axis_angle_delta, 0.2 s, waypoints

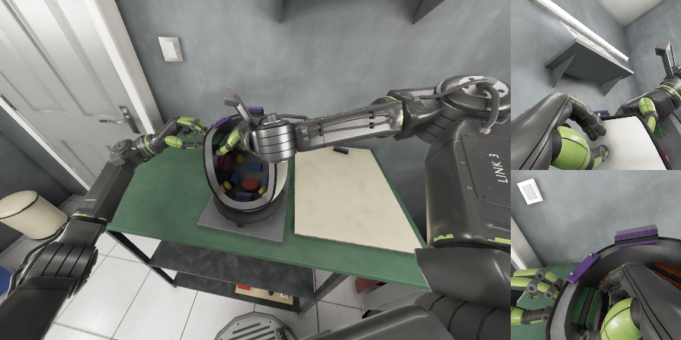R 517 -34 226, 40 67 -63, 87 -49 3, 30, tips 13 16 124, 15 78 125, 6 45 63, -10 42 57, -22 42 51. L 548 21 234, -26 -91 -32, -32 39 -86, 11, tips 15 -33 124, 23 -59 125, 6 -60 125, -10 -40 66, -21 -39 59. Base. Camera 104 -22 501, 71 -18 -68, -24 -97 0

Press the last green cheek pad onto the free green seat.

right position: -0.1 0.9 0.1; rotation: 0.29 -0.42 0.86 0.3; gripper: 1.2; thumb: 0.8 5.5 -2.6; index: 1.0 -5.5 -2.9; middle: 0.0 0.0 0.0; ring: 0.0 0.1 -0.1; little: 0.0 0.0 0.0
left position: -0.3 -0.5 -0.1; rotation: 0.88 0.10 -0.46 0.1; gripper: 1.2; thumb: 0.0 0.0 0.0; index: 0.0 -0.2 0.0; middle: 0.0 0.0 0.0; ring: 0.0 0.0 0.0; little: 0.0 0.0 0.0
base: 0.0 0.0 0.0
